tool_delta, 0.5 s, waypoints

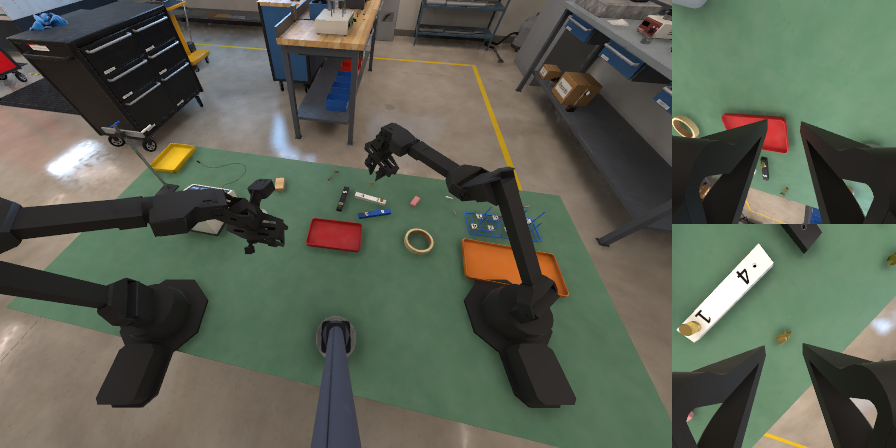R 149 596 645, -5 99 13, -51 -14 85, 34. L -155 511 300, 32 94 15, -92 26 29, 30. Head 0 55. Camera 1508, 0 82 57, 100 0 0

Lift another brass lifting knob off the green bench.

R502503502501497598501 L499499501500500500499
